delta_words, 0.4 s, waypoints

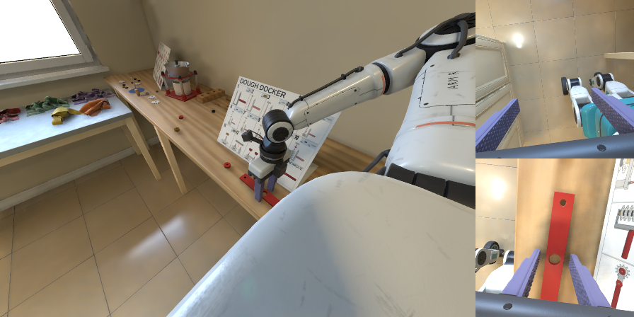R 91 455 319, 0 100 -1, 75 0 66, 52. L -323 160 -146, 0 100 0, 70 0 72, 128. Base. Head -46 43. Camera 468, 0 68 73, 100 0 0

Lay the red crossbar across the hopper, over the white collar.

R right 0 tipaway 1 close 40 B500500500 E500500
